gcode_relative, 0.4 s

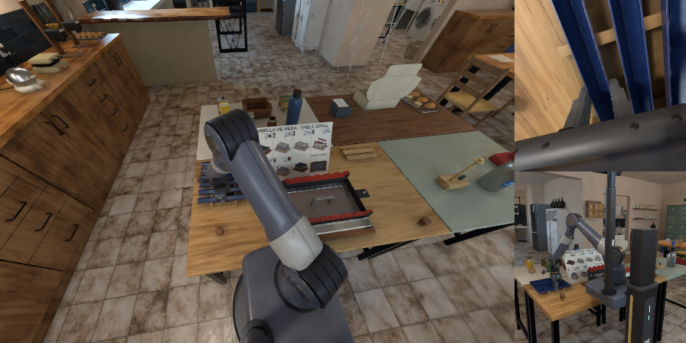R 456 252 32, 0 0 -100, 100 -2 0, 28. Base. Head -8 52. Camera 15 144 793, 61 -9 -79, -14 -99 0

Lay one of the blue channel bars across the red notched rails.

G91 G1 X-1.9 Y-11.3 Z50.1 A-0.1 B0.1 C-1.7 S0.2
